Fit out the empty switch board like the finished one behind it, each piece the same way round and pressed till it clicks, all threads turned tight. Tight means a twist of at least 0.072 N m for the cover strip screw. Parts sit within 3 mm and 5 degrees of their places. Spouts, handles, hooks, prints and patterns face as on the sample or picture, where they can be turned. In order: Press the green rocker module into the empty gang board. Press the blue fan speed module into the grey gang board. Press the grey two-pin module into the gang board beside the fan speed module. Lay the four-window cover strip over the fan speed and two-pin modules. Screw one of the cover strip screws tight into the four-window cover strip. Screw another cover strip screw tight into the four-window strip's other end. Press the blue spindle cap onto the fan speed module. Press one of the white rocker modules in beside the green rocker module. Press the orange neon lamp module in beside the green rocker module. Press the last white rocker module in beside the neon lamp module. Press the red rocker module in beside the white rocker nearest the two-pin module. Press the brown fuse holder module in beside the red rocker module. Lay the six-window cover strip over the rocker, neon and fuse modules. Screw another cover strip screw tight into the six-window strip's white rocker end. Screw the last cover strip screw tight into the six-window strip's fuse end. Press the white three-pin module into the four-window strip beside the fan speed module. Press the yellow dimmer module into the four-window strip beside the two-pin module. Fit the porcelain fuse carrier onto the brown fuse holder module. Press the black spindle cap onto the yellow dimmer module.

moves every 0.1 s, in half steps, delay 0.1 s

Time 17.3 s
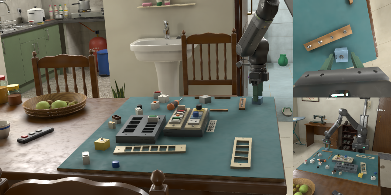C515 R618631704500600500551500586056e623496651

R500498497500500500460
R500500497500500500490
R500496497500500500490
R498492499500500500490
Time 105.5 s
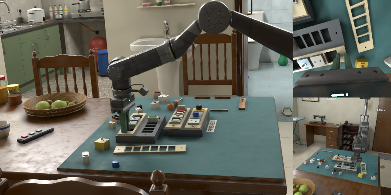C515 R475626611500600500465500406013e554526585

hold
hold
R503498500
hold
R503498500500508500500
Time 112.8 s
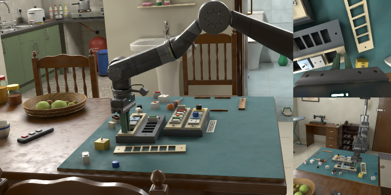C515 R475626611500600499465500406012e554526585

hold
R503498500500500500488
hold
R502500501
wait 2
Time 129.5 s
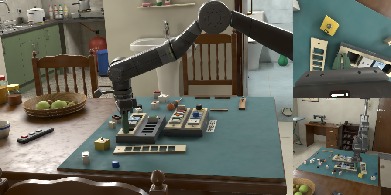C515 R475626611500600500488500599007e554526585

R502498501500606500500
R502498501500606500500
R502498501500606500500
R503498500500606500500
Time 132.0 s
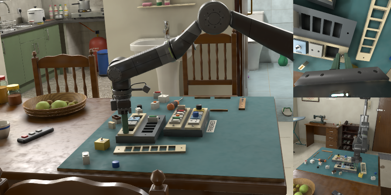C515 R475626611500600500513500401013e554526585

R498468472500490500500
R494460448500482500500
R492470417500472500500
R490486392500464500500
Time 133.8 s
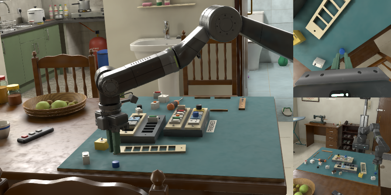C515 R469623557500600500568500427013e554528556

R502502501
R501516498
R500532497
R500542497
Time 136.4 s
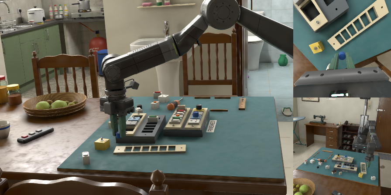C515 R473617582500600500580500440022e556519569

R521492617500476500500
R522496619500476500500
R522498619500476500500
R521500617500474500500
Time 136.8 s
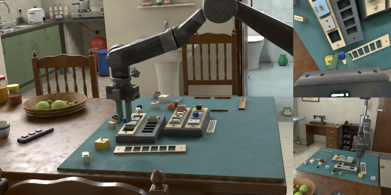C515 R476614607500600500590500456022e558517583

R519500613500476500500
R520498606500478500500
R519502589502482501500
R513514569502486501500
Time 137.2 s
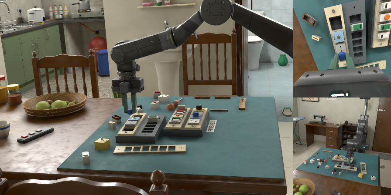C515 R480614632501600499596499473022e559520597

R508520543500490500500
R505518522
R504512508502498501500
hold
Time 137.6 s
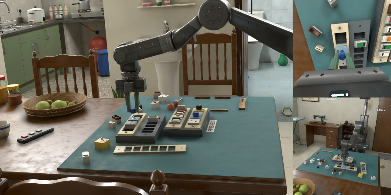C515 R482618643500600499598499480022e558525603

R501498498
hold
hold
hold
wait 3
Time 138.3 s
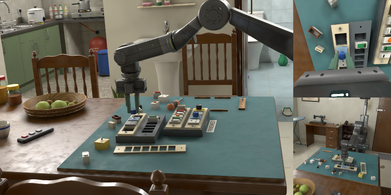C515 R482618643500600500598500480022e558525603

R501502496
R501506496
R501510498
R501510498
R501512498
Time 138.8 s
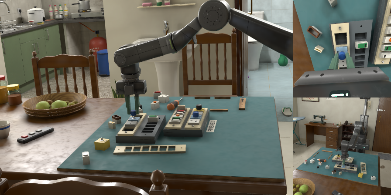C515 R482620643500600500598500480022e558526603

R501512498
R503514500
R503516500
R501520498
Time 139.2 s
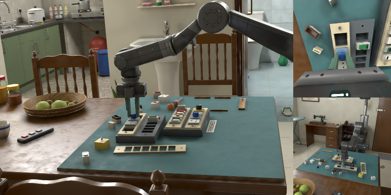C515 R482622643500600500598500480022e558527603

R501526498
hold
hold
R501516498
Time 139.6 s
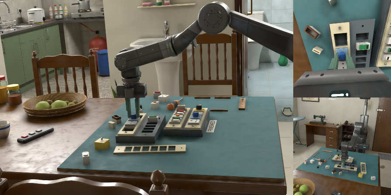C515 R482623643500600500598500480022e557528603

R501508498
R501504498
R501500498500500500500
hold
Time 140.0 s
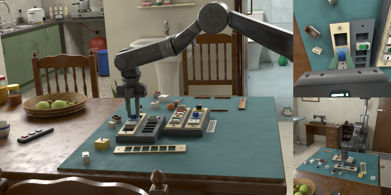C515 R482623643500600500598500480022e557528603

hold
R501498498
R501496498
R501494498
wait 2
R501494498500500500534
hold
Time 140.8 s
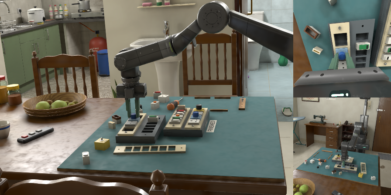C515 R482623643500600500598500480022e557527603

hold
hold
hold
hold
hold
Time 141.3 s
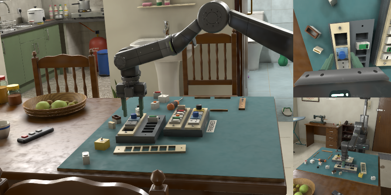C515 R482622643500600500598500480056e558527603

hold
R502496494500498500500
R500488487500494500500
R497472463500480500500
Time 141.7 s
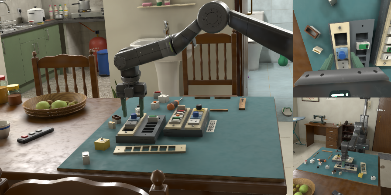C515 R482622642500600500598500481056e557527603

R494454430500464500500
R492448399500448500500
R490458379500436500500
R490476370500430500500
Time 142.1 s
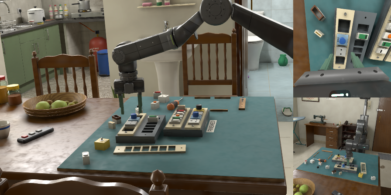C515 R480614629500600500600500506056e559519595

R488488369500430500500
R488496369500430500500
R488498369500430500500
R489498367498430499500
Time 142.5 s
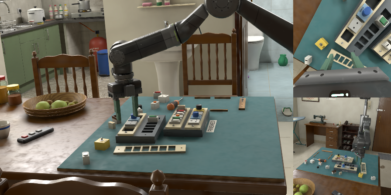C515 R478611601500600501583500555056e559513579

R486498368498430499500
R488500369499430502500
R488500369499430502500
R488498372500430500500
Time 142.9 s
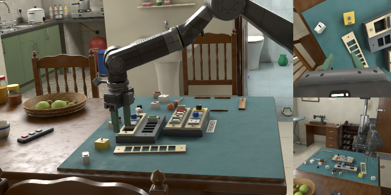C515 R475611572500600500544499590056e559514564

R490498376500432500500
R491502393499442502500
R493512415497454500500
R495518444498468499500
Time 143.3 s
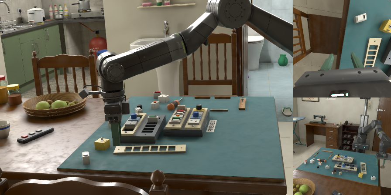C515 R473611545500600501496499600056e559519550

R499520470500484500500
R501512490499494502500
R501504498
R502500501500500500500
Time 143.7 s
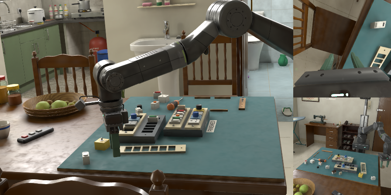C515 R472615537500600500480500598056e558524545

hold
hold
hold
R503496503
R503496505
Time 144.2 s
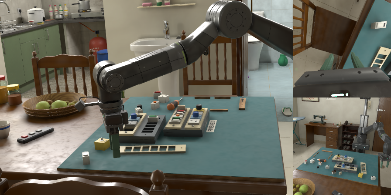C515 R472616537500600500480500598056e558524545

hold
hold
hold
hold
R502488501e500492500
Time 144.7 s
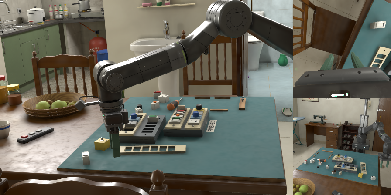C515 R472615537500600500480500598056e558524546

R502470501e500476500
R502456501e500462500
R504454501e500458500
R504458501e498462499
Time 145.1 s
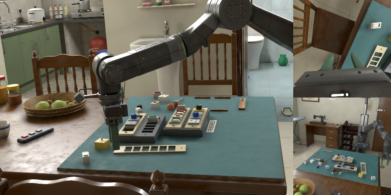C515 R472609537500600500480500598056e558519546

R502470501e497474500
hold
hold
hold
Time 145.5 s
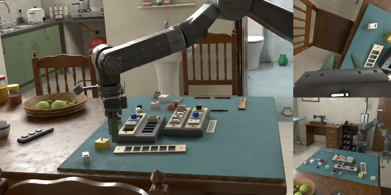C515 R472604537500600500480500598056e558512545

hold
hold
B501499500
B508494500
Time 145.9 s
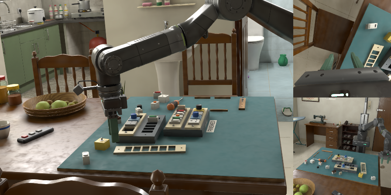C515 R472604537500600500480500598056e558512545

B520486500
B532477499
B541470499
B546466499
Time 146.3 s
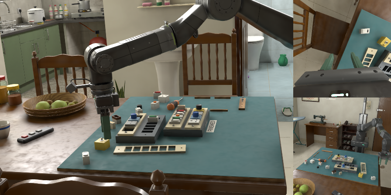C515 R464604546500600500481500598056e552513552

B546465500
B543468500
B536473500
B527481499
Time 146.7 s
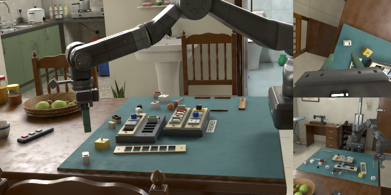C515 R447604565500600500481500598056e535512571

B514490499
hold
hold
hold
